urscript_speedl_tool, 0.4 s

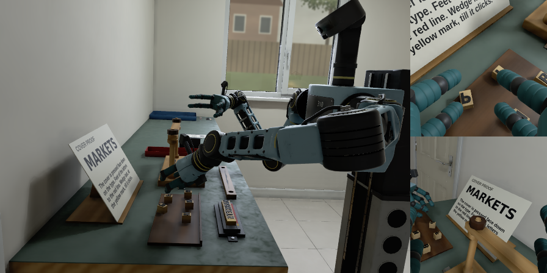R 1 120 1213, -64 7 -76, -76 -19 62, 112, tips 19 -66 131, 19 66 131, -19 66 131, -19 -66 131. L -76 301 840, -55 62 56, 71 -1 71, 32, tips 19 24 131, 19 -24 131, -19 -24 131, -19 24 131. Base. Camera 403, 1 19 98, 100 -5 0

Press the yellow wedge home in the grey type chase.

speedl(in_tool([0.000, 0.001, -0.001, 0.00, 0.00, 0.00]), a=5) # right
rq_move(0) # right
set_thumb([0.000, 0.000, 0.000]) # right
set_index([0.000, 0.000, 0.000]) # right
set_middle([0.000, 0.000, 0.000]) # right
set_ring([0.000, 0.000, 0.000]) # right
speedl(in_tool([-0.014, -0.019, 0.071, 0.26, 0.00, -0.20]), a=5) # left
rq_move(182) # left
set_thumb([0.000, 0.000, 0.000]) # left
set_index([0.000, 0.000, 0.000]) # left
set_middle([0.000, 0.000, 0.000]) # left
set_ring([0.000, 0.000, 0.000]) # left
set_base([0.000, 0.000, 0.000])
